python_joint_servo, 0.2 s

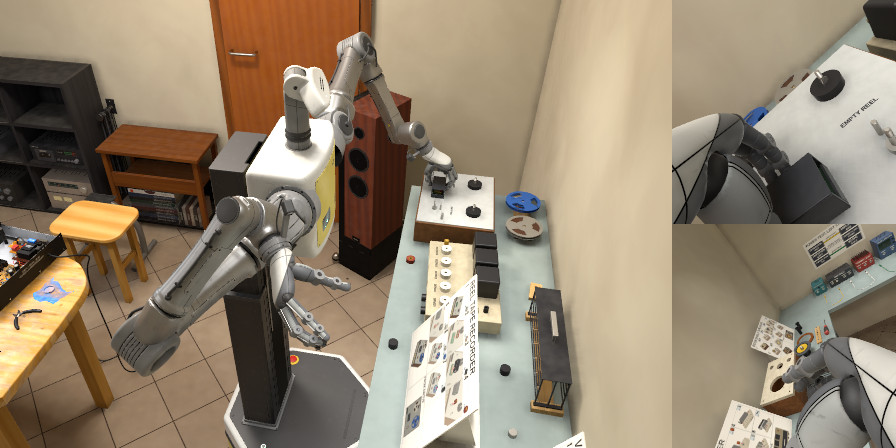R joints -45 66 108 144 -106 104 -49, 257 -531 551, 92 -9 -39, -16 -97 -16, 104, tips 9 -10 133, 25 112 135, 7 113 135, -11 113 131. L joints 36 110 -94 117 -23 -17 118, 411 558 133, 2 11 -99, -100 0 -2, 45, tips 14 -20 134, 26 -81 135, 7 -81 135, -11 -47 60. Torso joints 793. Base. Camera 420 -1241 1305, -17 77 -61, 98 21 -1
right.servo_j([-0.781, 1.150, 1.887, 2.512, -1.851, 1.824, -0.861])
right.gripper.move(0.104)
right.move_thumb(0.009, -0.010, 0.133)
right.move_index(0.025, 0.112, 0.135)
right.move_middle(0.007, 0.113, 0.135)
right.move_ring(-0.011, 0.113, 0.131)
left.servo_j([0.627, 1.928, -1.641, 2.048, -0.402, -0.291, 2.055])
left.gripper.move(0.045)
left.move_thumb(0.014, -0.020, 0.134)
left.move_index(0.026, -0.081, 0.135)
left.move_middle(0.007, -0.081, 0.135)
left.move_ring(-0.011, -0.047, 0.060)
torso.move(0.793)
base.move(0.000, 0.000, 0.000)

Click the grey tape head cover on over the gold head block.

right.servo_j([-0.781, 1.149, 1.886, 2.512, -1.851, 1.823, -0.861])
left.servo_j([0.629, 1.932, -1.639, 2.050, -0.395, -0.287, 2.049])
left.gripper.move(0.047)
left.move_thumb(0.013, -0.018, 0.133)
left.move_index(0.026, -0.084, 0.135)
left.move_middle(0.007, -0.084, 0.135)
left.move_ring(-0.012, -0.046, 0.061)
